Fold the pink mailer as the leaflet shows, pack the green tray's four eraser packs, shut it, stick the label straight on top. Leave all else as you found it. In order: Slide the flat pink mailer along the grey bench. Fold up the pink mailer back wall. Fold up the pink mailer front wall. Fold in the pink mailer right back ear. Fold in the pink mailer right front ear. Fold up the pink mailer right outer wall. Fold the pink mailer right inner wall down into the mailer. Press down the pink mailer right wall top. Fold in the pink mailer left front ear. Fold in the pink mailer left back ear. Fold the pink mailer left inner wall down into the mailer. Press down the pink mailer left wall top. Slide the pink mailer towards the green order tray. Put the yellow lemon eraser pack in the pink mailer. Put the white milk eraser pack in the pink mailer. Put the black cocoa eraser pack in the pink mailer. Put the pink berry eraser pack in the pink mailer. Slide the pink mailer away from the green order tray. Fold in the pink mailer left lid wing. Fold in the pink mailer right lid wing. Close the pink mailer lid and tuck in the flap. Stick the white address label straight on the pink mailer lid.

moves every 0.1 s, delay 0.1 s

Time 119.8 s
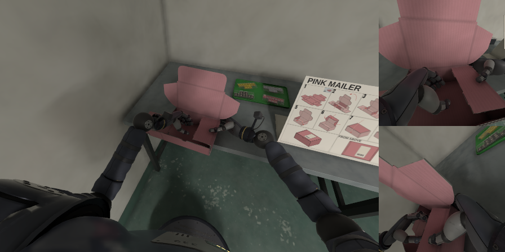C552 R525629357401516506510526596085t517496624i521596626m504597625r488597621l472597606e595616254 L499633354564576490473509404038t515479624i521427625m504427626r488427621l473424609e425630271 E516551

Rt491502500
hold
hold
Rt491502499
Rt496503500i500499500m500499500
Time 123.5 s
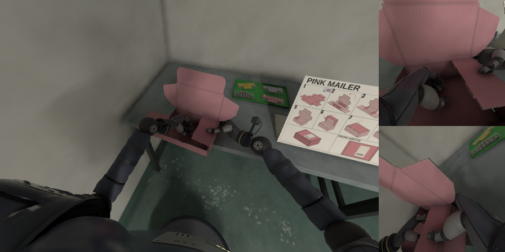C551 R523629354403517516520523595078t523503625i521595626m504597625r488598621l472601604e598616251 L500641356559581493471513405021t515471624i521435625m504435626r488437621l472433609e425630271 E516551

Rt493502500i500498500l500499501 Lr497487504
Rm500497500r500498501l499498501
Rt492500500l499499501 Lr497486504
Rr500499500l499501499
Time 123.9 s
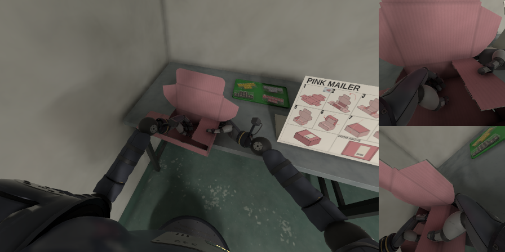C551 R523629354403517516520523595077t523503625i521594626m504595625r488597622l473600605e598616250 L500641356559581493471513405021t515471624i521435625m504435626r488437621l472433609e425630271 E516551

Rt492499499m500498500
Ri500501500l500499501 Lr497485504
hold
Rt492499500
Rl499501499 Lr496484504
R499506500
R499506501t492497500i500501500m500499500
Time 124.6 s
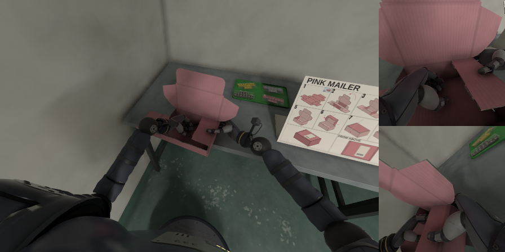C551 R523629354403517517520523595078t523502625i521594626m504595625r488597621l473600605e598616250 L500641355559581493471513405021t515471624i521435625m504435626r488436621l472433609e425630271 E516551

R499506502t492494500i500503500m500502500r500501501l500498501 Lr496484503
R499506502t492493500i500505500m500504500r500503501 L500510502r496483503
Rt492493499r500503500
Rt490494499m499502500l500499501
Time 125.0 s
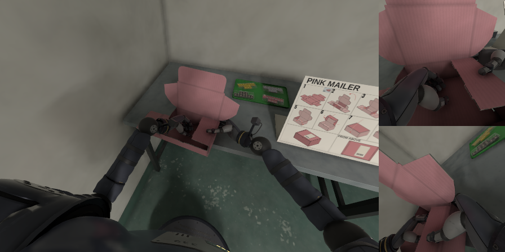C551 R523629355403517517520523595086t523497625i521599626m504599625r488600622l472599605e598616251 L500641355559581493471513405021t515471624i521435625m504435626r487435621l472433609e425630271 E516551

Rt489495499l500501500
Rt487496498l500499501
Rt489498499l500501500 Lr497483504
Rt493505501i500498501m500498500
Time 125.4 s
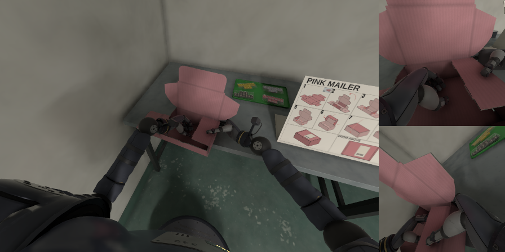C551 R523629355403517517520523595092t521492625i521600626m504600625r488600621l472600604e598616251 L500641355559581493471513405021t515471624i521435625m504435626r487435621l472433609e425630271 E516551

Rt494508502i500497501l500499500
R499505502500499500500r500494500 L500509502498499500500
R500505505500498500500i500498500r499500500 L501507504498498500500
R501505508500497499500t493507501r500501500 L502506505497497500500r496484504
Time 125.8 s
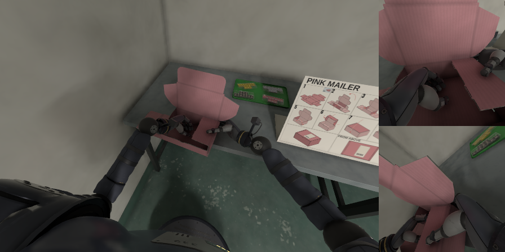C551 R523629355403517515519523595089t522494625i521597626m504598625r488597621l473600605e598616251 L500641356559581494472513405021t515471624i521435625m504435626r488433621l472433609e425631271 E516551

R502505511500495499500 L503507506497496500500
R503504512501495500500e494497512 L503507506498495500500r497489503
R504504512501495500500i500499500 L503508506499495500500r497492502
R504504511500496500500t493508501 L503508505498496499500r498495502
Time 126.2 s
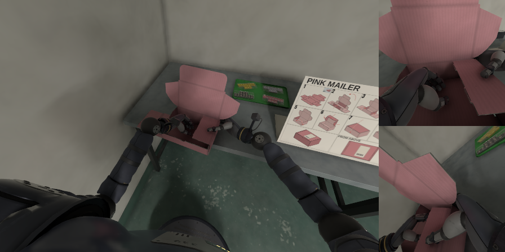C551 R524630358402517509513523596088t523494625i521596626m504598625r488600621l473597606e596615255 L501641358559581497478513403021t515471624i521435625m504435626r487426624l472433609e428631271 E516551

R504504509500497500500m500499500 L503508504497497499500r498497502
R502504506501498500500t491499499i500504499m500502500 L502508503497498500500r498498501
Rt489499499 Lr498497501
Rt488500499 Lr498497501
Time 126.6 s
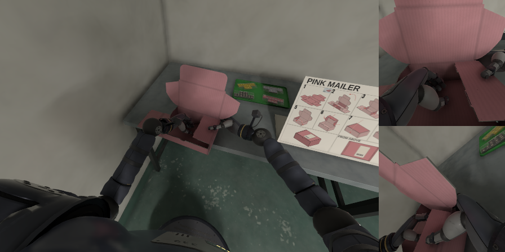C551 R524630360401516504508523597090t523493624i521597626m504598625r488600621l473597606e594615258 L501640359559580500482513402021t515471624i521435625m504435626r487429624l472433609e431632270 E516551

Rt487502500 Lr499499501
Rt486503500 Lr499500501
Rt485504500 Lr499501500
Rt484505500 Lr499501500
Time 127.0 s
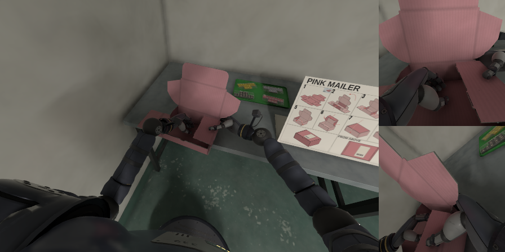C551 R524629360401516505508524597093t521491624i521599625m504600625r488600621l473597606e594615258 L501641359559581500482513402021t515471624i521435625m504435626r487430623l472433609e431632270 E516551

Rt484506500 Lr499502500
Rt483506500 Lr499503500
Rt483507500 Lr499504499
Rt482507499
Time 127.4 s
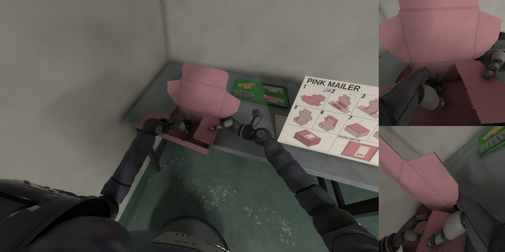C551 R524629360401516505508524597093t519491624i521599625m504600625r488600621l473597606e594615258 L501641359559580500482513402021t515471624i521435625m504435626r487430623l472433609e431632270 E516551

Rt482508499 Lr500505499
Rt481508499 Lr500506499
Rt481509499 L501507499498500500500r500507499
hold
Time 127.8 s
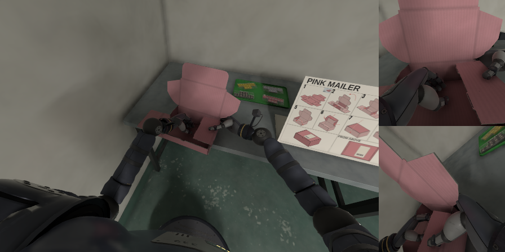C551 R524629360401516505508524597093t518492624i521599625m504600625r488600621l473597606e594615258 L501641359559580500482513402021t515471624i521435625m504435626r487431622l472433609e431632270 E516551

Rt481510499 L501507498r500508499
hold
Lr500508498
Rt481510499 Lr500508498
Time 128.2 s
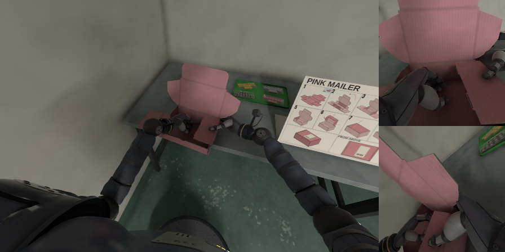C551 R524629360401516505508525597092t516493624i521599625m504600625r488600621l473597606e594615258 L501641359559580500482513403021t515471624i521435625m504435626r487433622l472433609e431632270 E516551

Rt481511499 Lr500508498
R502506499501501498500m500499500
R502506494500507498500t481512499 L501507499
R502505490499511498500 Lt500501500i500499500m500499500r500504499l500499500
R500504489499510498500t482510499 L500504498498500501500
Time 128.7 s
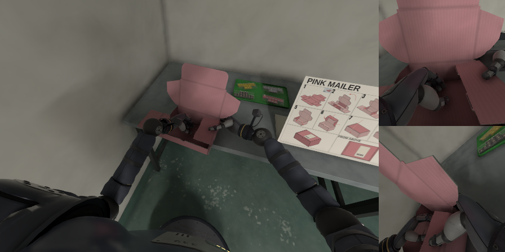C551 R525629360402516509513526596089t515495624i521599625m504599625r488600621l473597606e597614257 L501641359560580500482513402021t515471624i521435625m504435626r488436621l472433609e431632269 E516551

R498504492500506499500 L498497497499501502500t500504500i500496500m500496500r499500500l500496500
Rt484504498e503501495 L494482497501501503500r499499500
R498506498501501499500t486503498 L493471497504501503500t500505500i500495500m500495500r499494501l500495500
R499506498t487502498 L496475493504501503500t500504500i500496500r500492501
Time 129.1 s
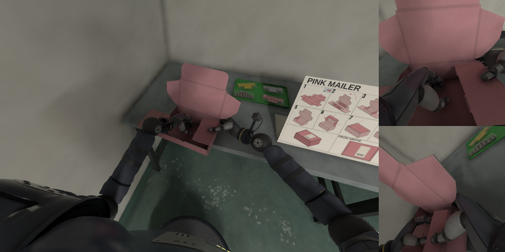C552 R525628357403517518522528594085t511499625i521599625m504599625r488600621l473599605e601613253 L501640358558582499481513403025t515473624i521433625m504433626r487437621l472430609e429632270 E516551

Rt488502498 L500483488504501503500t500505500i500496500m500496500r501492501l500496500
R499506498t488501498l499502499 L501486486505502504500t500504500i500496500m500496500r501493500l500496500
Rt489500499 L501486485505502504500t501504500i500496500m500496500r500495500l500496500
Rt490500499l498502499 L502486485504502504500t501505500i500495500m500495500r500495500l500495500
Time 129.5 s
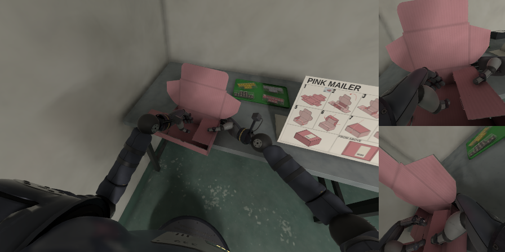C552 R525628357403517518523527593086t511498625i521599625m504599625r488600621l473599605e601612253 L499629353553585505478519404037t514479624i521427625m504427626r487427622l472425609e427631270 E516551

Rt490500499 L502487485504502504500i500496500r500496500l500496500
Rt490500498 L502487485505502504500t500505500i500495500m500495500r500495500l500495500
Rt491499498 L502488484505502504500t500504500i500496500r500496500l500496500
L503488484505501504500t500505500i500495500m500495500r500495500l500495500
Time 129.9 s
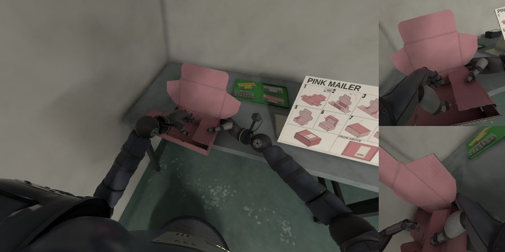C552 R524628357403517518523527593088t512496625i521599625m504599625r488600621l472600605e601612253 L500623347548587510474524406047t515484624i521422625m504422626r487422622l472419609e426631268 E516551

Rt492500498 L503488485504501504500t500504500r500496500
Rt492501499 L503487485504502504500t500505500i500495500m500495500r500495500l501498500
L503490485505502504500t500505500m500496500r500496500l500497500
Rt492501499 L505496486505502504500t500506500i500495500m500495500r500495500l500496500
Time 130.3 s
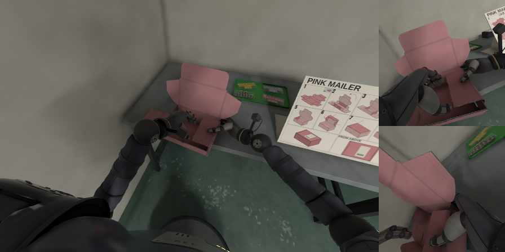C552 R524628357403517518523527593090t513494624i521599625m504599625r488600621l472600605e601613253 L501618340543589515471529409058t515489624i521417625m504417626r487416622l472414609e427632267 E516551

Rt493502499 L507503487504502504500i500496500m500496500r500496500l500498500
Rt493502500 L509512490503501503500t500504500i500496500m500496500r500496500l500498499
Rt493502500l500501499 L510519493502501503500t500504500i500496500m500496500r500496500l500496499
Rt493502500 L511520497501501502500l500496499
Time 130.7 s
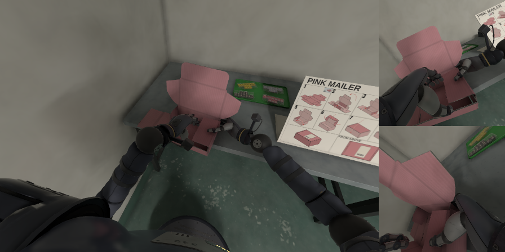C552 R524628357403517518523527593090t513494624i521599625m504599625r488600621l472600605e601613253 L503618335538590520467533411068t515495625i521412626m504412626r487411622l473411609e427632264 E516551

Rt493502500 L510517501501501502500t500501500i500499500r500499500
Rl499501499 L507510506500500502500
Rt494503500 L504504508498500502500t500498500r500504500l500504501
L503501509497500502500t500493500i500502500m500502499r500505500l500505501
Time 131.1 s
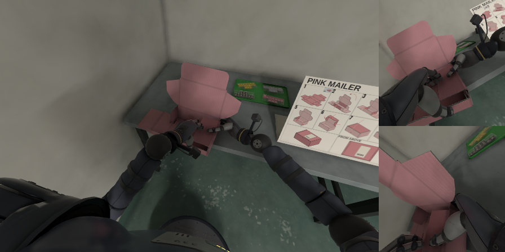C552 R524628357403517518523527594090t514494624i521599625m504599625r488600621l472599605e601613253 L507625335535591521465533412075t515499624i521409626m504409626r487408622l472407608e429633261 E516551

Rt497501500 L503501510497500502500t500486501i500505501m500503500r500505500
R499504498502501499500t497501500 L503502510497500502500t500487501m500503500
R499504497503501499500 L502504508496500502500t500490500i500505500m500503500r500503500l500502500
R499504497l500502499 L501506504495499503500t500503500i500499499m500501500r500497500l500499500
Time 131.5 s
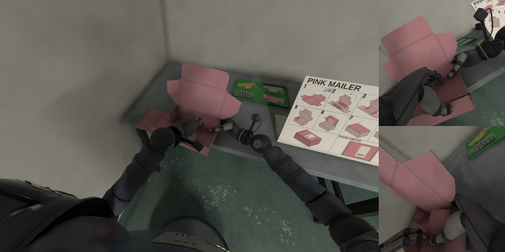C552 R524629357403518519523526594089t517495625i521599625m504599625r488600621l472598605e601613253 L508626338532593516464528411066t515493625i521413626m504411625r487413622l472412609e432633267 E516551

Rt494500499 L500508503495499503500t500500499i500495499r500501500l500501500
Rt493499499 L500507502496500502500t500494500i500497500m500501500
Lt500494500i500499500
Rt492498499 Lm500502500r500503500l500501500
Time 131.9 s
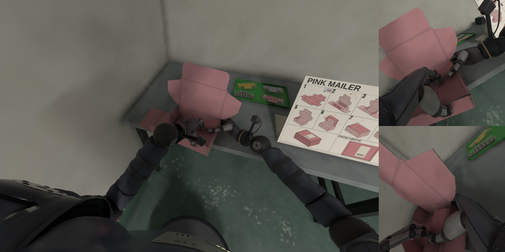C552 R524629356404518520524525594087t518497625i521599625m504599625r488600621l472600605e601613252 L508628339529595510463521409069t515495624i521410626m504412625r487414622l473413609e434632270 E516551

Rt492498499 Lt500497500l500501500
Rt492498499 Lt500498500
Rt491497499 Li500499500
hold
Rl499500500 Lt500498500m499501500
R500504499t491500498
Rt492499499l500499500
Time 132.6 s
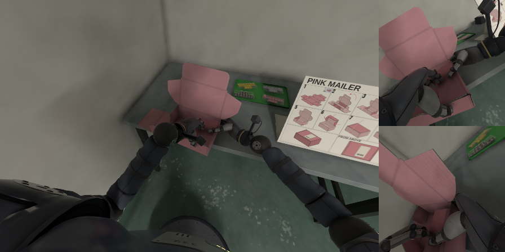C551 R524629356404518520524525594091t516493625i521599625m504599625r488600621l472600605e601613252 L509628339529595510463521409069t515495624i521411626m505412625r487417622l473415609e434632270 E516551

Rt497504500i500497500m500499500
Rt499507501i500496501m500498500
Ri500495501m500497500r500498500l500499501
R499503497t497507501m500497500
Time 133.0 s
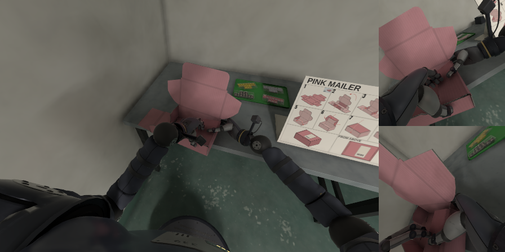C552 R524629356404518520524525594086t518496625i521597626m504598625r488600621l473598605e601613252 L509628339529595510463521409069t515495624i521411626m504412625r487417622l473415609e434632270 E516551

R499502497i500497500r500492500
R499502497t496506501i500496500m500497500l499501500
R499502497t496507500i500495500r500498500 L500502500499499500500
R499502497t496508501i500494501m500496501r500497501 L502503500498497501500t500499501m500500501r500498500l500499500e502499503
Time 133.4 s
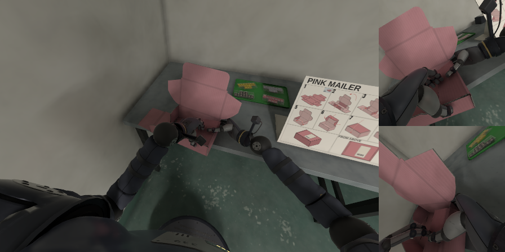C552 R524629356404518520524525594082t519500625i521596626m504597625r488596621l473598605e601613252 L508628339529595510463521409069t515496624i521411626m504413625r487417622l473415609e434632270 E516551

Rt496509500i500493501m500495500l500499501 L503503500496495502500t500500501i500499500m500498501r500494500l500497500e504498508
Rt496509500i500492501m500494500 L504504500495495503500t500500501m500497501r500493500l500496500e505498511
Rt496509500i500492501r500498500 L504504500495495502500t501500500i500498500m500495500r500493500l501496500e506498511
Rt496510500i500491501m500494500l500501500 L504504499495495502500m500496500e506498511
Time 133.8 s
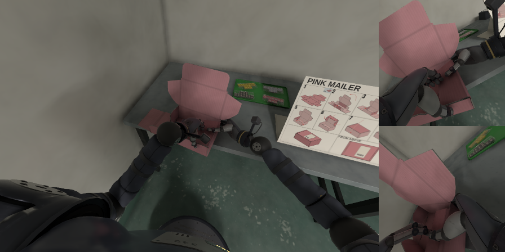C552 R524629356404518520524525594075t520505626i521595626m504596625r488596622l472598606e601613251 L509629339526596507468516407072t514498625i521410626m504412625r487412622l472411609e436632273 E516551

Rt496508500i500491500l500502499 L504505499495495502500m500498500l500497499e505498509
R499502498501500500500t495502500i500493500 Lt501498500
Rt495497500i500496500m500496500l500499500 L501503500498499501500
Rt495495500i500497501m500497500
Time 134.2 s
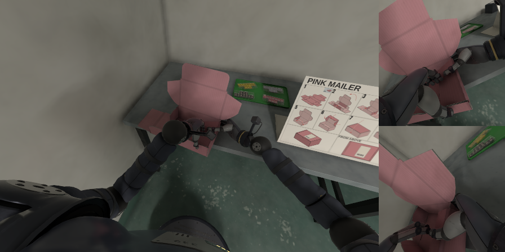C552 R524629356404518520524525594070t520509626i521593625m504595625r488595621l473599605e601614251 L510630339524597504474510404076t514500624i521409626m504408625r487408622l473408608e437631276 E516551

Rt495495499i500498500l500499501 Lt502496500i499499500
Rt495496499i500499500m500498500l499498501
Rt495496499l499499500 L501502500
Rm500499500l499501499 Lt502495501
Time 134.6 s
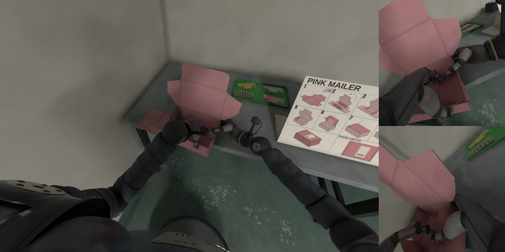C552 R524629356404518520524524594074t520504625i521593626m504594625r488595622l473597606e601614251 L510630339523597504474510404077t514500624i521408626m504408625r487408622l473407608e437631276 E516551

Ri500499500l500499500 Lt502494501
Rt496497500l500494503
Li500501500
Lt503494501
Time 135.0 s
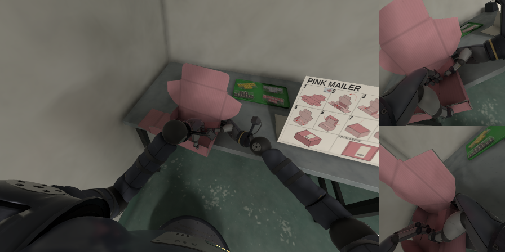C552 R524629355404518520524524594078t519501625i521594625m504595625r488595621l472595607e601614251 L510630339523597503474510404076t514499624i521408625m504408625r487408622l473407608e437631276 E516551

Rl501500500 Lt503493501
Rt496504500i500498501m500498500l501500500
Rt496505500i500497501r500499500 L501502501
Rt496505500 L502502503t503492501i501502500
Ri500497500l500499500 L503502505
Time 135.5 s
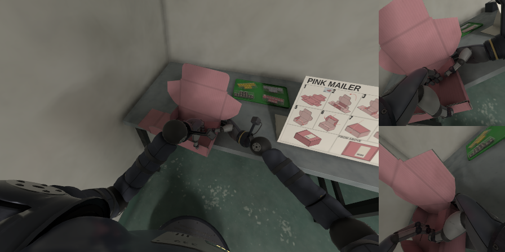C552 R524629356404518520524524594078t520501625i521594626m504594625r488595622l472596607e601614251 L510630339523597503474510404077t514499624i521408625m504408625r487408622l473407608e437631277 E516551

Rt495500500i500498500 L504502506t503493501
Rt495499500l500499500 L504502506t501492501i500502500m500501500r500506500l500505501
Rt495499500i500499500 Lt501487501i500503501m500502500
Rt495499500l501498501 Lt502482502i500504501m500503500
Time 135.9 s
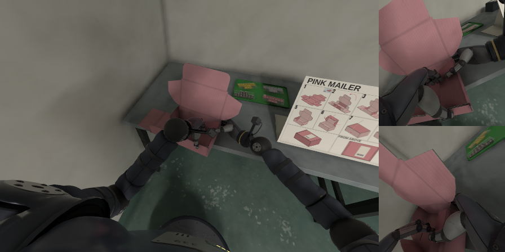C551 R525629356404518521525524594078t520501625i521594626m503594625r488594621l472596607e601614251 L511630340523597503474509404080t514504624i521411625m504408625r487409622l473408608e438631278 E516551

hold
Rt495501500 Li500504500
Rt495503500i500497500l501500500 Lt503480501i500505500m500501500
Rt496505500i500496501m501497500
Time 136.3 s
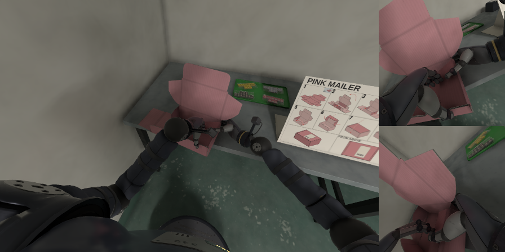C551 R525629356404518521525524594079t520501625i521594625m503595625r488595621l472595607e601614251 L511630341523597503474509404078t512504624i521412626m504411626r487414622l473412609e439631278 E516551

hold
Rt495501500i500497501 Lt503483502i500503500
Rt495499500i500497500m500497500r500499500l500499500 Lt503486502i500502500m500499500
Rt495498500i500498500m500498500 Lt503489501i500501500
hold
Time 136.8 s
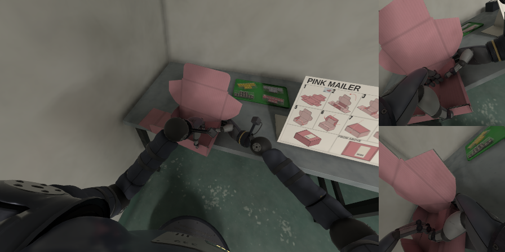C551 R525629356404518521525524594077t520502625i521594626m504595625r488595621l472596607e601614251 L511630340523597503474509404077t512504624i521412626m504412626r487414622l473412609e439631278 E516551

Rt495501500i500498500l500499501 Lt503489501i500499500m500499500
R497500498t495503500i500497500m500497500 L501501501503498499500t503490501i500498500m500499500r500498500l500499500
R497499498t495505500i500496500r500498500 L502499500505497498500t503493501i501496500m500498500r500495500l500495499
Rt496503500r500498500l500501500 L502498500506496498500t503495501i501495500m500497500r500494500l500497499
